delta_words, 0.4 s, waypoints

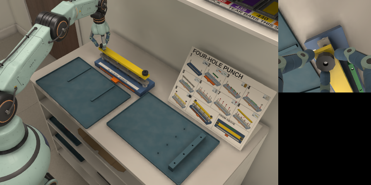R -203 997 1300, 0 100 0, 99 0 -15, 38, tips 0 -27 146, 24 13 146, -22 14 147. Base. Camera 1125, 0 73 69, 100 0 0

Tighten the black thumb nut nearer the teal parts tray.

R right 0 tipnear 1 ccw 46 open 2t500500500i500501500m498500500 B500500500
